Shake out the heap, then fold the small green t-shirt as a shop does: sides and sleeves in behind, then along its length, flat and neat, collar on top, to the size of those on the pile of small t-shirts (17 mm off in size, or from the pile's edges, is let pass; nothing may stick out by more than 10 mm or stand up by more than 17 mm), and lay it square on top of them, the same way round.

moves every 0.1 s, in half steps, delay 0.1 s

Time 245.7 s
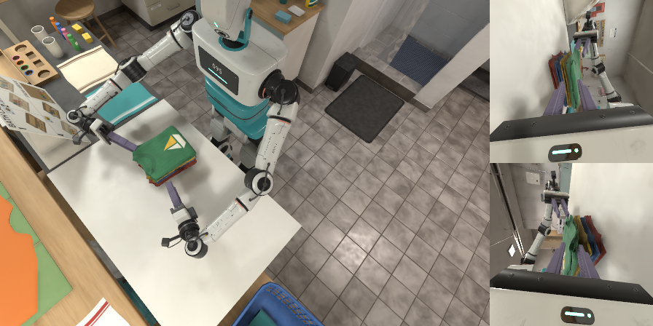C564 R404728373589520459485598514032e395698453 L442728336453520586485402514031e525699331

R519500493
R519500493
R519502493
R519502493
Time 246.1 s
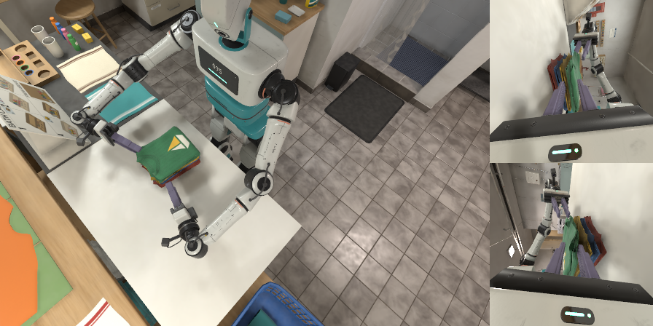C564 R408728371589520459485598514032e395700456 L442728336453520586485402514031e525699331

R519502493
R517500493
R517500493
R512502496
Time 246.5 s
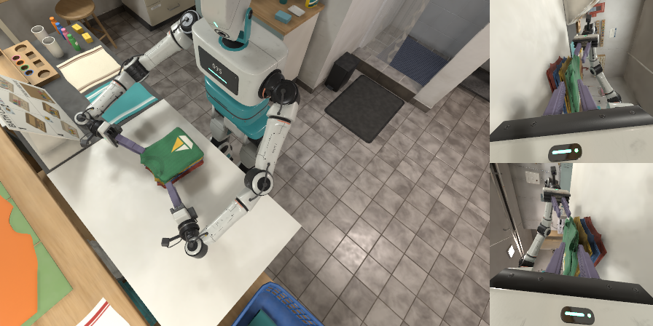C564 R412728370589520459485598514032e395702458 L442728336453520586485402514031e525699331

hold
hold
hold
R502498500
R500496498
